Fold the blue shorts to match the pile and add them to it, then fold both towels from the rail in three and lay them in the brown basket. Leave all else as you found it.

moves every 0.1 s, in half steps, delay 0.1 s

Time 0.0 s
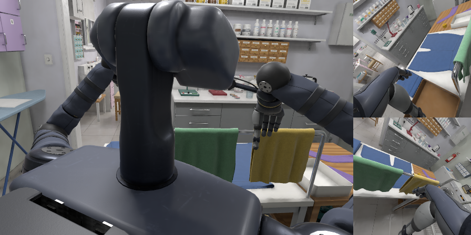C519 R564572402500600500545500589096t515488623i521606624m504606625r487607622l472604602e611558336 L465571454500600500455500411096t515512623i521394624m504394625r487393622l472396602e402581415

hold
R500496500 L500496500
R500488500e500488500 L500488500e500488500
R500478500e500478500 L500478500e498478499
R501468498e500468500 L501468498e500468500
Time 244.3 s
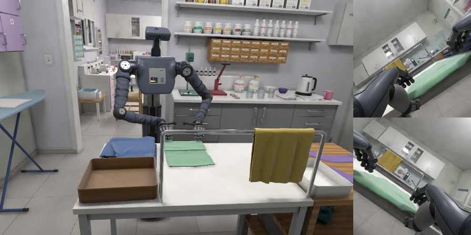C519 R496656588521564426513424437045t515517624i521577625m504577625r487577621l472579609e411620610 L541656592493564424501577564045t515483624i521423625m504423625r487423622l472421610e573610710

R499486516502500501500e495506509 L499484518502498499500
R499476518506500502500e487510515 L499474518506498500500
R498464514508500500500e482508513 L499464512508500500500
R499456502510500501500e485500502 L499456502510500501500e481500530
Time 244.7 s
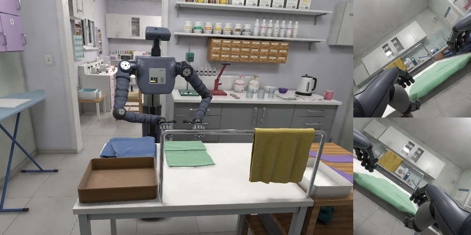C519 R496653590520566428513425435045t515517624i521577625m504577625r487577621l472579609e410621612 L541653595494566425500575566045t515483624i521423625m504423625r487423622l472421610e573609714

R500452494510500501500e491492489 L500452494510500501500e494496515
R501450490510500501500 L499448489510500503500e537472486
R503452484514500502500 L503450484514500502500
R503456476518500501500 L504456478518500501500
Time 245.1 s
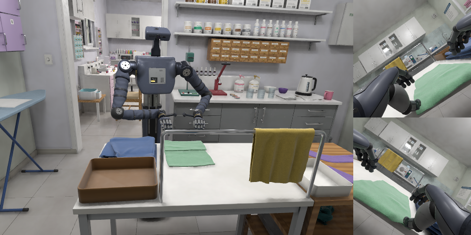C519 R496643590520572433514431429045t515517624i521577625m504577625r487577621l472579609e408620611 L541643594493571430499570571045t515483624i521423625m504423625r487423622l472421610e575606716

R503464468518500501500 L503466470520500502500
R503476459518500501500 L503478459520500502500
R505482447518500501500e496480472 L504484449520500502500
R506486437520500502500e497476468 L508486438520500502500
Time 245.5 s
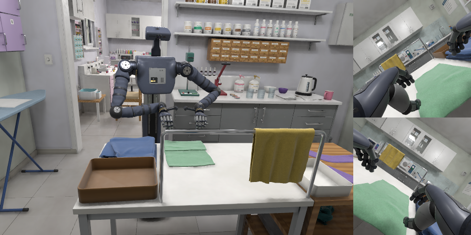C519 R497636584519581444515441420045t515517624i521577625m504577625r487577621l472579609e406617607 L542636588492580441499559581045t515483624i521423625m504423625r487423622l472421610e589595702

R507488427520500502500e497474468 L510488428520500504500
R508488423518500501500e496472470 L510488424520500504500
R506490421518500501500e500470471 L506488421520500504500
R507492419518500501500e502470471 L507490419520500502500
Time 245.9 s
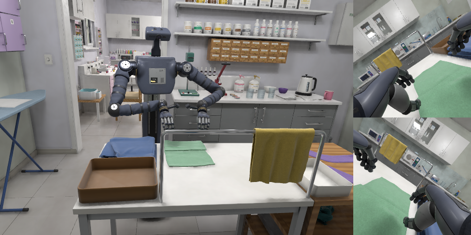C519 R498633569518588457515454412045t515517624i521577625m504577625r487577621l472579609e406611600 L543633573491588454498546589045t515483624i521423625m504423625r487423622l472421610e593593684

R506494421518500503500e506472473 L508492421518500501500
R507496425518500501500e508474473 L508494423518500503500
R508498429516500501500 L506498429518500503500
R505502433514500502500 L506502435516500503500
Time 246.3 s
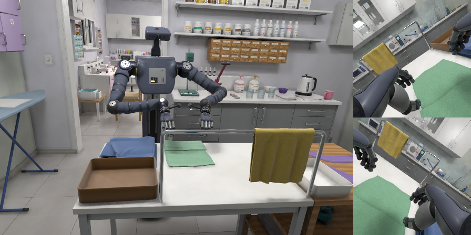C519 R500633552516594470516468407045t515517624i521577625m504577625r487577621l472579609e407605593 L545632556489594467497533594045t515483624i521423625m504423625r487423622l472421610e591590664

R504508437514500502500 L506508437512500501500
R506514437515500500500 L506514437512500501500
R508522438515500500500 L508520438514500502500
R506526437512500501500e523480486 L508526438515500500500
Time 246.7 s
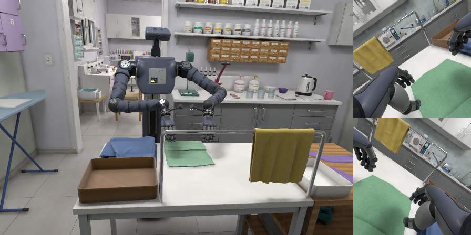C519 R501634540515597480516478404045t515517624i521577625m504577625r487577621l472579609e411601590 L546634544488597477497523597045t515483624i521423625m504423625r487423622l472421610e586588649

R505530439512500501500e527478487 L506530437513500499500
R505532439515500500500e532474484 L505532439512498501500
R505534447513500499500e533476487 L505532445512498501500
R503530453510500501500 L505530454510500501500
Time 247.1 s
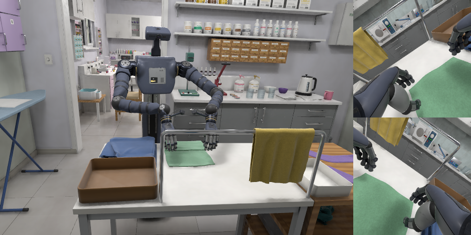C519 R502641525514599492516490402045t515517624i521577625m504577625r487577621l472579609e417596587 L548641529487599489497511599045t515483624i521423625m504423625r487423622l472421610e576586635

R504524466506500502500 L506524464506500500500
R502516478504500501500 L505516474504500499500
R501508488 L501508488
hold
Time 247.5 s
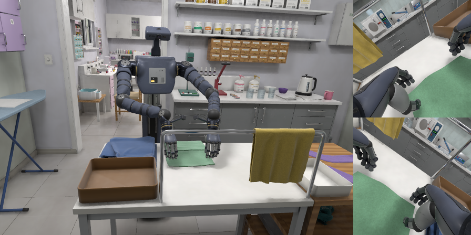C519 R503647517514599499516496401045t515517624i521577625m504577625r487577621l472579609e424593585 L549647521486599496497504600045t515483624i521423625m504423625r487423622l472421610e566585625

hold
hold
hold
R502510499500502500500t500502500r500498500l501498500 L502512501502494501500t500498500m500501500r500502500l500502500
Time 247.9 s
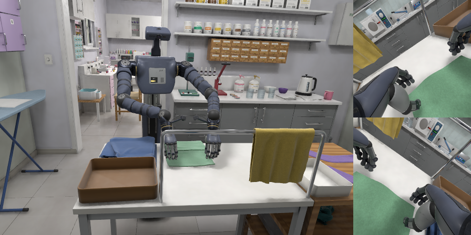C519 R503647516514599499516496401045t515517624i521577625m504577625r487577621l472579609e424593585 L549647521486599496497504600045t515483624i521423625m504423625r487423622l472421610e566585625

R504520499500504500500t501507499i500497500m500498500 L505522504502490501500t500493500i500503500m500502500
R506526500t500502500m500497500 L505526504500490500500t500498500m500503500
R507524498500502500500t500506499i500496500m500498500l500499500 L507524504500490500500t500494500i500503500
R507524498500504500500t500498500i500499500m500499500 L505524504500490500500t500502500i500501500m500501500
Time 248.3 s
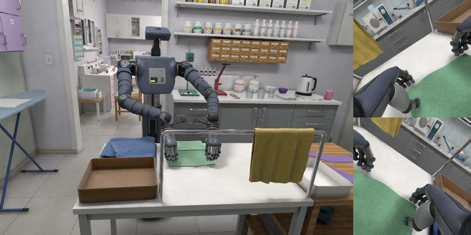C519 R504651516514599498515496401039t515521624i521575625m504576625r487575621l473577609e427594586 L549651521486599496492503600039t515479624i521425625m504425625r487425622l472423610e565587625

R505522497500504500500 L505522504500490500500
R504514499 L501514502
R500504500 L502506501500498500500
L500500500
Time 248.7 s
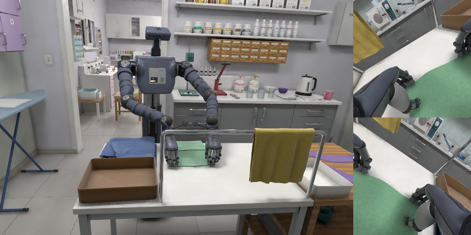C519 R505655515514599498513497401040t515520624i521574625m504575625r487575621l473577609e430595588 L550655522487599495485503599039t515480624i521426625m504426625r487425622l472423610e564589625

hold
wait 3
L500500500
R500502500 L500502500
R500506500 L498506499
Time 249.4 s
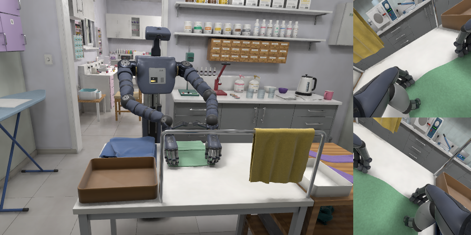C519 R505655515514599498513496401040t515519624i521574625m504575625r487575621l473577609e430595588 L550655522487599495485503599040t515481624i521426625m504426625r487425622l472423610e564589625

R502508501 L498508499
R502506501 L498508499
R502506501 L498508501
L498508501
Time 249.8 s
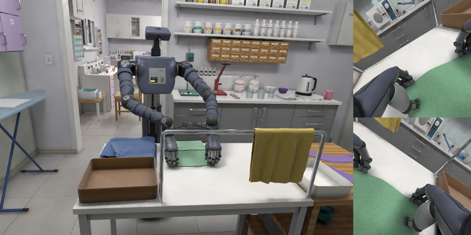C519 R505656515514599498513496401040t515519624i521574625m504575625r487575621l473577609e431595588 L550656521487599495485503599040t515481624i521426625m504426625r487425622l472423610e563589625

hold
R502506501t500500501
hold
Rt500500501 L500508500
Lt501500500
hold
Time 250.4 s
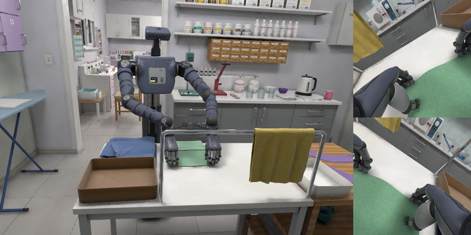C519 R505656516514599498513496401039t515520625i521574625m504575625r487575621l473577609e431595588 L550657521487599495485503599040t514481624i521426625m504426625r487425622l472423610e562589625

Rt500505500i500496500m500496501r500496500l500496500 Lt501496500i500504500m500504500r500505500l500502500
R499508502t500506500i500495500r500495500l500495500 L499508502m500505500r500506500l500503500
R501508504m500495500r500495500l500495500 L498510506i500504500l500503500
R498510506t501506499i500495500m500494499r500495500l500495500 L498510508t500496500i500504500m500505500r500506500l500503500
R498510506t501506499i500495500m500494499r500495500l500495500 L498510506t500496500i500504500m500505500r500506500l500504500
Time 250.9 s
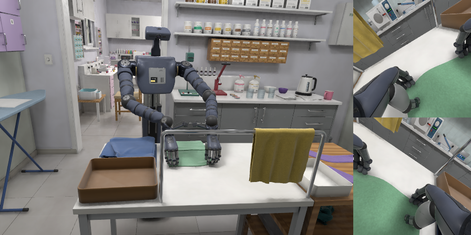C519 R505656516514599498513496401031t514524625i521569625m504571626r487570621l473572609e431595588 L550657522487599494485504599032t514478624i521430625m504430625r487430622l472426610e563590625

R498510506t501505500i500495500m500495500r500495500l500495500 L498510506t501497500i500504500m500505500r500506500l500504500
R498508506i500495500m500496500r500495500l500495500 L500510508t501497500i500504500m500505500r500506500l500504500
R498508506t501504500i500495500m500496500r500495500l500495500 L500510508t501497500i500504500m500505500r500506500l500505500
R498510506t500504500i500495500m500495500r500495500l500495500 L500510508t501497500i500505500m500504500r500506500l500505500
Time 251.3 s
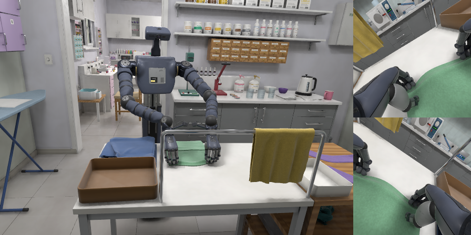C519 R505656518514599498513496401020t515529624i521563625m504565625r487564621l472566609e430596588 L550657523487599494485504599023t514473624i521435625m504436625r487438622l472430610e564590627

R498508506t500504500i500495500r500495500l500495500 L500512508i500505500m500504500r500506499l500506500
R498508506t501504500i500494500m500496501r500495500l500495500 L498512508t501498501i500505500m500504500r500506499l500506500
R498508506t501504500i500494500m500496500r500495500l500495500 L498512508t501498501i500505500m500504501r500506500l500506500
R498510508t500504500i500494500m500496500r500495500l500495500 L500512508t501498501i500505500m500504501r500505500l501506500
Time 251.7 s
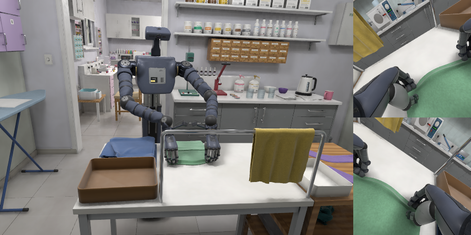C519 R505656519514599498513496401010t515534624i521557626m504561625r487558622l472559609e429597589 L549657524487599494485504599013t514469624i521441625m504441625r487445621l472438610e565591628

R498510508t500504500i500493499m500495500r500495500l500495500 L499512510t501497501i500505500m500504501r500505500l501507500
R498510508t500505500i500493499r500495500l500495500 L499514510t501496500i500506500m500505500r500506500l500506499
Rt500506500i500492498m500495500r500494500l500495500 Lt501496500i500506500m500505500l500506499
Rt500507500m500500499r500494500l500495500 Lt501495500i500507499m500500499l500506500
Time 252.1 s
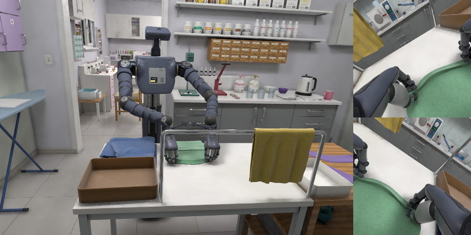C519 R505656520514599497513496401005t515535625i521554627m504558626r487553622l472553609e427597589 L549656525487599494485504599005t515465624i521446626m504444626r487451622l472446609e567591629

Rt501510497i500492497m500497498r500495500 L501514504t500494500i500507498
Rt502522491i498485494m500493497 Lt500493499
Rt504532485i497480491m501490497 Lt501491497i500507497m500503499
Rt504534483i497478490m501490496 Lt502480492i499514495m500507498
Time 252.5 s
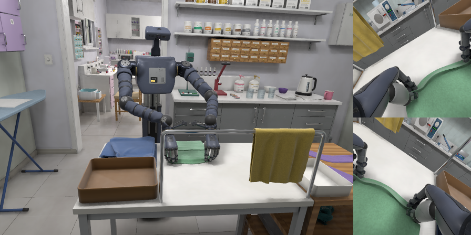C519 R505656520514599498513496401002t515537625i521553626m504556625r487548622l472549609e427598589 L549656526487599494485504599003t515464625i521447626m504444625r487452622l472451610e567591629

L501512502t503470486i498520492m500510497
Lt504468484i497521490m501510496
Li497520491
L501512502t504467485i498520491m501508496
Lt504468485
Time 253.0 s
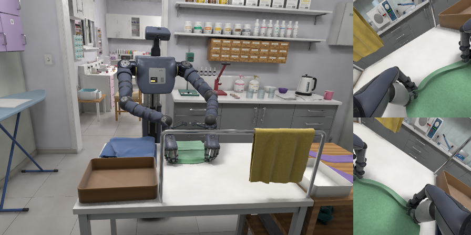C519 R505656520514599498513496401001t516538625i523552626m505555625r487547622l472549609e427598589 L549657526487599494485504599000t515462624i522448626m505446625r487453622l472451610e567591629

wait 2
R499508502 L501508502
R499504502 L501502504500500500500
R499496504500500500500 L501496504
R498490506498500499500 L500490506498500499500
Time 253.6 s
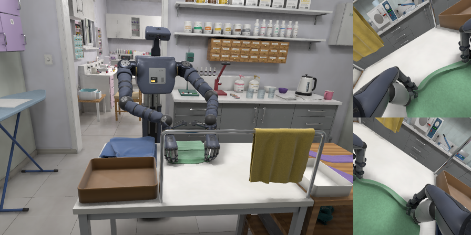C519 R505656520514599498513496401001t516538625i523552626m505555625r487547622l472549609e427598589 L549656526486599494485504599000t515462625i522448626m504446625r487453622l472451610e567591630

R498482508 L500480508496500499500
R498476508496502499500 L498474508496500499500
R499472510494500498500 L497474510496500499500
R498474514496500499500 L499474512496500501500
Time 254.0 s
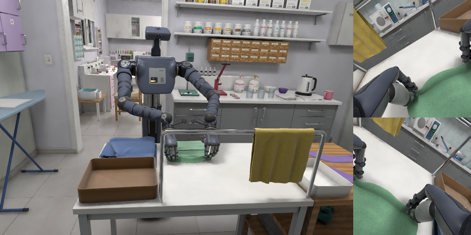C519 R505652522515599495512493401001t516538625i523552626m505555625r487547622l472549609e424598589 L549652528487599491485507599000t515462625i522448626m504446625r487453622l472451610e571591632

R496474515494500500500 L497474516494502500500
R497474518492500500500 L497474518492502500500
R496474522492500500500 L496474522492500500500
R497476526492500500500 L495474526492500500500
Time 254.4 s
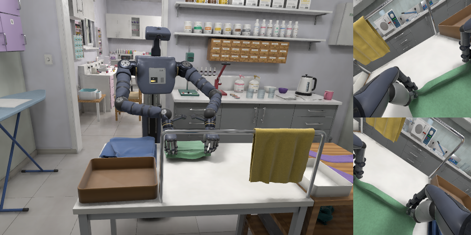C519 R504646525515598490512488401000t516538625i523552626m505555625r487547622l472549609e420599589 L549646531487598486486512598000t515462625i522448626m504446625r487453622l472451610e575590637

R494478527492500500500 L494478527492500500500
R494480527492500500500 L496482528492502498500
R496484528492500498500e481504501 L494482527492502498500
R496488530494500498500 L494486527492500500500
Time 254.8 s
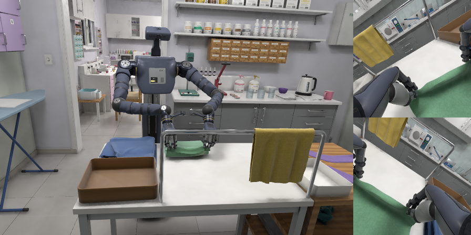C519 R503641531516597484512482402000t516538625i523552626m505555625r487547622l472549609e416601590 L548641537488597480486518597000t515462624i522448626m504447625r487453622l472451610e580591644

R494488529494500500500 L494490527494500500500
R495490532494500500500 L496492530494502500500
R495492532494500500500 L495492532494502500500e517498528
R495492532494500500500 L494494534494500498500
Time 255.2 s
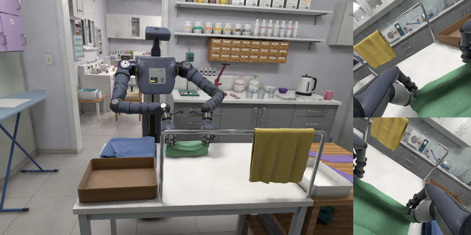C519 R502639538516596479512477404000t516538625i523552626m505555625r487547622l472549609e412602591 L547639543488596475487524596000t515462624i522448626m504447625r487453622l472451610e584592650

R494494534494500498500 L492494533494500498500
R492496533494500498500 L492494533494502500500
R492496533494500500500 L493496531494502500500
R494498534494500500500 L493498531
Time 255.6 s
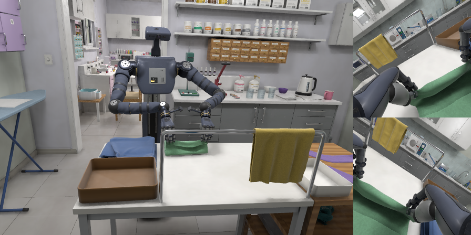C519 R500638545517595474512472405000t516538625i523552626m505555625r487547622l472549609e409605593 L545637550489595470488528595000t515462624i522448626m504447624r487453622l472451610e587593657

R495500532e492506506 L495500532498500499500
R495504532e493504504 L495502532498502499500
R495504532 L493506531
R494506534 L493506531
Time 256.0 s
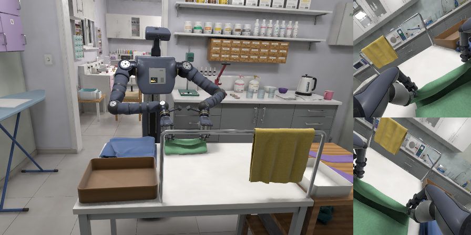C519 R499638552517594472512470405000t516538625i523552626m505555625r487547622l472549609e407606594 L544638557489594468489530595000t515462624i521448626m504448624r487453622l472451610e589593663

R493508531 L495508532
R495510532 L496510530
R495512532 L494512529500502500500
R496512530 L494512529
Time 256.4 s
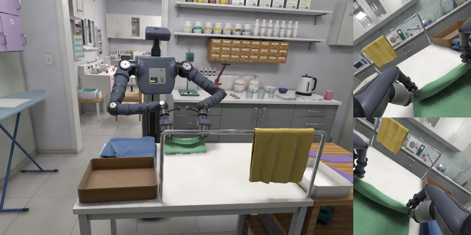C519 R498639559517594472512470405000t516538625i523552626m505555625r487547622l472549609e406609597 L543639564489594469489530595000t515462624i521448626m504448624r487453622l472451610e590594669

R494512527502500501500 L494512527
R494512527 L494514527502500499500
R494516527504500501500e494506507 L494516527504500499500
R496518528e496506507 L497518526504502499500
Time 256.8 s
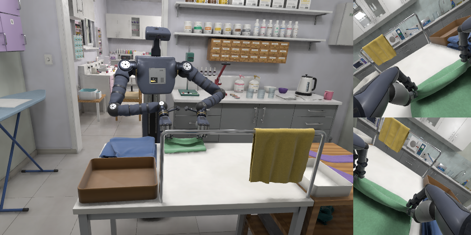C519 R497642565517595473512471405000t516538625i523552626m505555625r487547622l472549609e405611600 L541642570489595469490529595000t515462624i521448626m504448624r487453622l472451610e591594673

R497520526504500501500e495508509 L497520526504502501500
R497522526504500499500 L495522526504500501500
R495522524504500499500 L496522522504500499500
R496522520504500501500 L496524520506500500500e503498505
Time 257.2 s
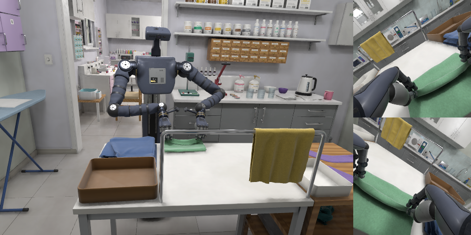C519 R496647571517596476512474404000t516538625i523552626m505555625r487547622l472549609e404613602 L541647576489595472490527596000t515462624i521448626m504448624r487453622l472451610e591595677

R497522516506500502500 L497522516506500502500e501496502
R499522512506500502500 L499520510506500502500
R497518510506500500500 L499518510
R498516508 L498516508504502499500
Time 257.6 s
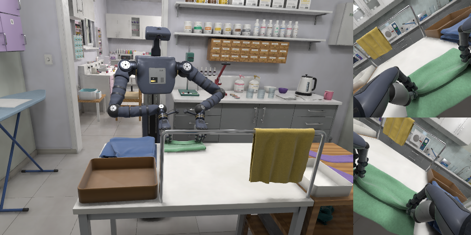C519 R496652574516597480512478403000t516538625i523552626m505555625r487547622l472549609e404615604 L540652579488596476490522597000t515462624i521448626m504448624r487453622l472451610e591594677

R498512506504500501500 L498512506
R499510504 L499510504504500501500
L499508502
hold
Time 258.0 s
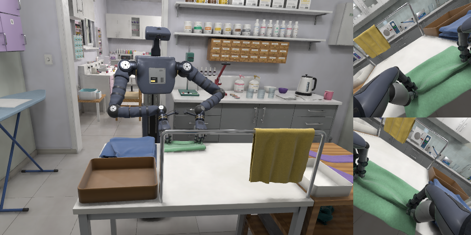C519 R495654575516597482512480403000t516538625i523552626m505555625r487547622l472549609e404616605 L540654580488597479491520597000t515462624i521448626m504448624r487452622l472451610e591595678

L499506502
hold
Rt503532485i496479491m500492497 Lt504469485
R499498502t502522490i497488495m500498498r500506500l499506501 L499500502t502479491i499511495m500501499r500495500l499495501
R499494502502498499500t500501497i499507500m499508500r499515501l498514501 L499496502t501500498i500493500m500489501r499485500l498484501
R498492501t500487499i499518500m500511500r500525501l500521500 L499496502502500499500t500515500i499483499m500486500r499478500l500478500
R498492501502500501500t501484500i500519500m500514501r500518500 L500496500t500518500i499483499m500487500r500482500
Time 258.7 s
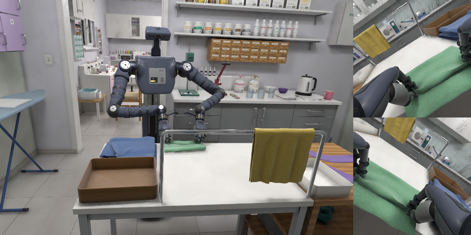C519 R495653576516597482513480403003t514537625i521552626m504557624r487552622l471555610e403615605 L540653580488597479490520598001t515462624i522446626m504444625r487447622l471445610e591595678

R499494502502500501500t500483501i499517499m500512501r501508498l501509499 L500496500502500501500i499484499m500488501r501489499
R501496502t500493500i500507499m500507500r501503499l501506499 L499496502504500501500t500506500i500493500m500493501l501495499
R501498502504500501500i500502499m500502500 L501498504i500498500m500497501r501498500
R499500504t500501500i500499500 L498498506502500501500i500501500
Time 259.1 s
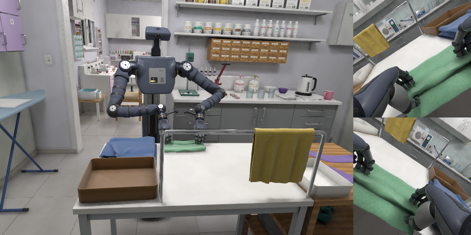C519 R495652576516597484513482403036t515522624i521572625m504572625r487570621l472571609e403615605 L540653581488597481491518598035t515478624i521428625m504429625r487429621l472428610e591594677

R498498506504500499500 L498500506504500501500
R498500508504500499500 L500500506504500499500
R500500508504500501500 L500500508504500499500
R500500508504500501500 L498500508504500501500
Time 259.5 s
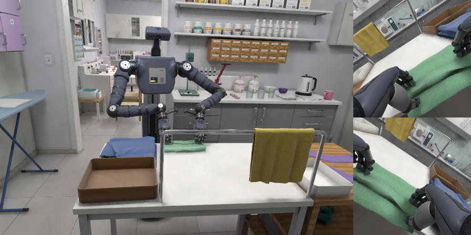C519 R495652578516598487513485402034t515522624i521571625m504571625r488572622l472574609e403615605 L540652582488598483491515598035t515478624i521428625m504428626r488428622l473426609e592593677

hold
hold
hold
R498502506 L498500506
R499504512 L499500512
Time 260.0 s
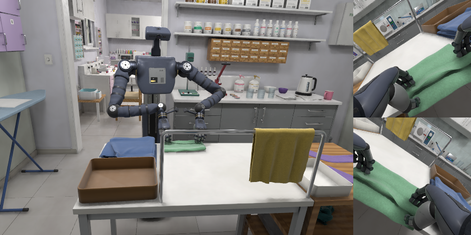C519 R495652579515598489513487402034t515522624i521571625m504571625r488572622l472574609e403616605 L540652583488598485490514599035t515478624i521428625m504428626r488428622l473426609e592593677

R498502514498500499500 L500500515
R499500512e501500498 L500502515
R499502512 L498502514498500499500
R499502512498500499500 L498500514
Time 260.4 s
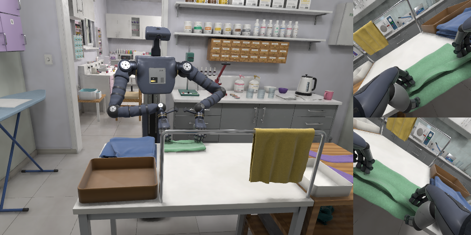C519 R494653581516598488513486402034t515522624i521571625m504571625r488572622l472574609e403616606 L539653586488598485490514599035t515478624i521428625m504428626r488428622l473426609e593592679

R500502515 L498500514
R498500514498500499500 L498500514498500501500
R498500514 L498500514
R498500514498500501500 L498500514498500499500
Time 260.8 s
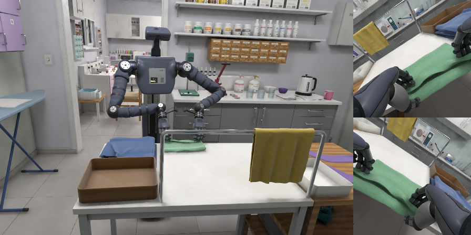C519 R494653584516598487513485402034t515522624i521571625m504571625r488572622l472574609e403617607 L539653588488598484490515598035t515478624i521428625m504428626r488428622l473426609e593592682

R500500515 L499500512
R498500514 L500502515
R498500514498500499500 L498502514498500499500
R498500514 L499500512
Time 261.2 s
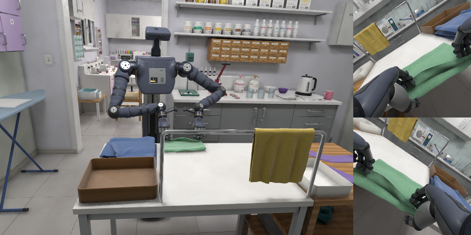C519 R494653587515598486513484402034t515522624i521571625m504571625r488572622l472574609e403618608 L539653592488598483490516598035t515478624i521428625m504428626r488428622l473426609e594591685

L500500508
hold
R500502500
hold
